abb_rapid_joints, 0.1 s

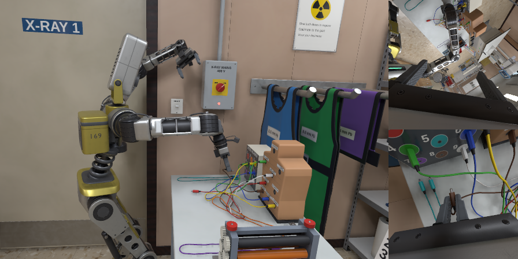R joints 98 31 -112 86 -103 79 -96, 545 -215 902, 23 -29 -93, -46 -87 16, 11. L joints 143 19 -118 48 0 94 -111, 438 46 1391, -10 -78 -62, 51 -58 64, 110. Torso joints 398. Base. Camera -197 -1172 1385, 47 85 -23, 88 -48 4
T_ROB_R: MoveAbsJ [97.7,31.1,-112.1,85.9,-103.4,78.9,-95.9], vmax, fine, tool0;
T_ROB_R: g_MoveTo 11.5;
T_ROB_L: MoveAbsJ [143.0,19.5,-118.4,47.9,0.2,93.7,-111.3], vmax, fine, tool0;
T_ROB_L: g_MoveTo 110.0;
Set_torso [398.2];
Set_base [0.0,0.0,0.0];

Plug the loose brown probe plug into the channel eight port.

T_ROB_R: MoveAbsJ [93.9,27.5,-112.8,72.5,-103.6,74.5,-109.8], vmax, fine, tool0;
T_ROB_R: g_MoveTo 0.5;
Set_base [0.1,-0.1,0.0];
